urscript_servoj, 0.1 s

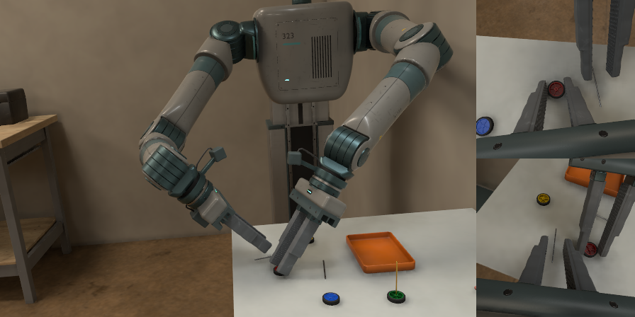R joints 49 29 -35 63 -93 96 -85, 674 -207 39, -17 66 -73, 97 24 0, 26. L joints 87 -2 -124 56 131 -29 142, 735 -174 19, 15 -55 -82, -97 -26 0, 29. Torso joints 723. Camera 1529 -245 458, -96 0 -27, 3 100 -8
servoj([0.8635, 0.5044, -0.6043, 1.1008, -1.6163, 1.6835, -1.4883]) # right
rq_move(203) # right
servoj([1.5116, -0.0406, -2.1683, 0.9819, 2.2904, -0.5006, 2.4759]) # left
rq_move(198) # left
set_torso([0.723])

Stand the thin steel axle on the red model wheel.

servoj([0.8540, 0.4955, -0.5878, 1.0853, -1.6348, 1.6877, -1.5055]) # right
servoj([1.5097, -0.0411, -2.1681, 0.9799, 2.2902, -0.5006, 2.4746]) # left
rq_move(218) # left
